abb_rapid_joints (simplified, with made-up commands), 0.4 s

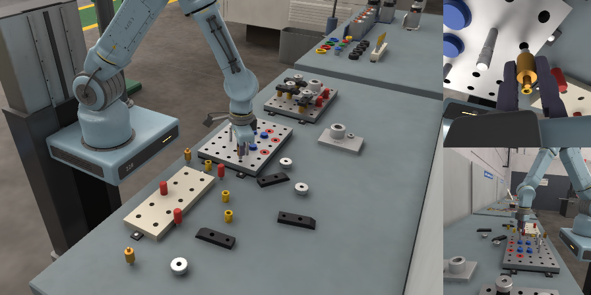R joints -11 32 7 123 -16 29 -23, 465 124 72, 1 0 -100, 65 -76 0, 19. Torso joints 503. Base. Camera 871 -672 667, -42 72 -56, 86 51 0
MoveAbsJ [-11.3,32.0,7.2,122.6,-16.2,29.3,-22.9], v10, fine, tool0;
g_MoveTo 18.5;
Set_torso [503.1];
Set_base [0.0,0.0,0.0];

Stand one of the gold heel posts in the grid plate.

MoveAbsJ [-11.4,32.1,7.1,122.8,-16.0,28.8,-22.5], v10, fine, tool0;
g_MoveTo 0.0;
